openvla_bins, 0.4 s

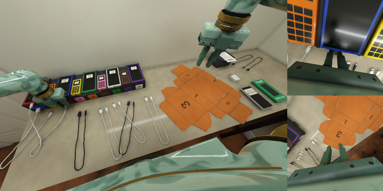R 232 -125 367, 0 56 83, 97 20 -13, 24. L -438 55 534, 0 54 84, 96 -22 15, 15. Base. Camera 1266, 0 -56 -83

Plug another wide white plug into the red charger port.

128 128 128 128 128 128 56 126 123 131 128 128 128 18 128 128 128
